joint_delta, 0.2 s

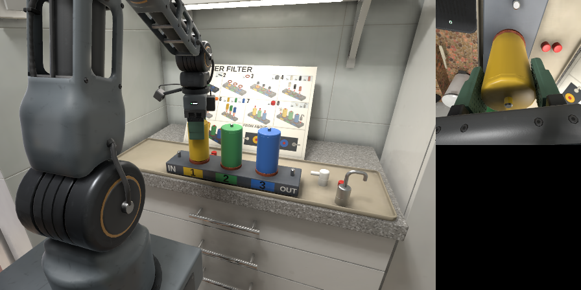R joints -3 8 116 0 56 -107, 438 18 128, 0 0 -100, 94 33 0, 55. Torso joints 404. Camera -133 -261 364, 85 33 -40, 36 -93 -2

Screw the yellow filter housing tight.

R502499502505497805497
